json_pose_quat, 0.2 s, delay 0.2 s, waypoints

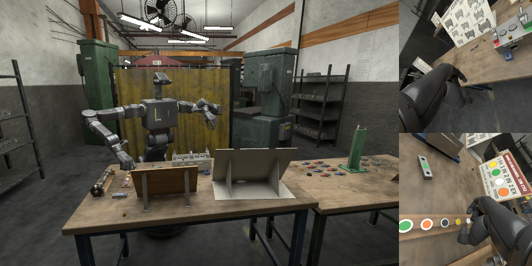R 433 -405 49, 6 -8 -99, 82 57 0, 20, tips 17 22 106, 17 71 107, 6 44 75, -10 40 67, -21 39 60. L 401 270 228, 0 17 -99, -100 0 0, 25, tips 15 -19 125, 15 -74 126, 7 -44 74, -10 -40 66, -22 -39 60. Base. Camera 1598 -623 590, -81 53 -26, 55 84 -1
{"right": {"position": [0.433, -0.405, 0.049], "rotation": [0.047, 0.464, 0.884, -0.023], "gripper": 0.020, "thumb": [0.017, 0.022, 0.106], "index": [0.017, 0.071, 0.107], "middle": [0.006, 0.044, 0.075], "ring": [-0.010, 0.040, 0.067], "little": [-0.021, 0.039, 0.060]}, "left": {"position": [0.401, 0.270, 0.228], "rotation": [0.061, -0.703, 0.706, 0.058], "gripper": 0.025, "thumb": [0.015, -0.019, 0.125], "index": [0.015, -0.074, 0.126], "middle": [0.007, -0.044, 0.074], "ring": [-0.010, -0.040, 0.066], "little": [-0.022, -0.039, 0.060]}, "base": [0.000, 0.000, 0.000]}

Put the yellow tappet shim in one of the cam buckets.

{"right": {"position": [0.435, -0.404, 0.034], "index": [0.017, 0.072, 0.107], "ring": [-0.010, 0.039, 0.066]}, "left": {"position": [0.402, 0.270, 0.227], "rotation": [0.063, -0.699, 0.710, 0.057], "ring": [-0.010, -0.041, 0.066], "little": [-0.021, -0.039, 0.060]}, "base": [-0.001, 0.001, 0.000]}
